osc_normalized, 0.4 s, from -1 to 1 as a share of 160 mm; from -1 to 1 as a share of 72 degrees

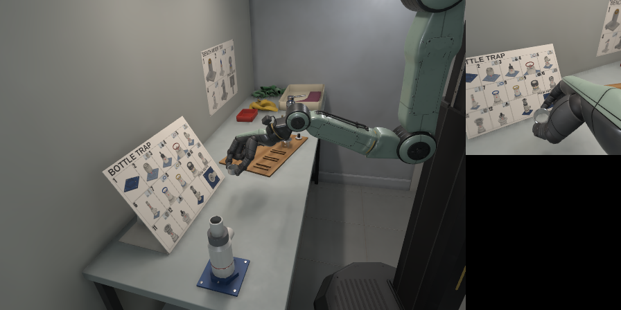R 587 -16 149, 52 41 -75, 62 -78 0, 19, tips 20 29 148, 20 81 150, 8 54 76, -13 52 67. Base. Camera 487 779 617, 11 -88 -47, -99 -7 -10

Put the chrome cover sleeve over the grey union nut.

[0.062, 0.574, 0.172, -0.003, -0.006, 0.050, 0.93, 0.000, 0.000, 0.000, 0.000, 0.000, 0.000, 0.000, 0.000, 0.000, 0.000, 0.000, 0.000, 0.000, 0.000, 0.000]
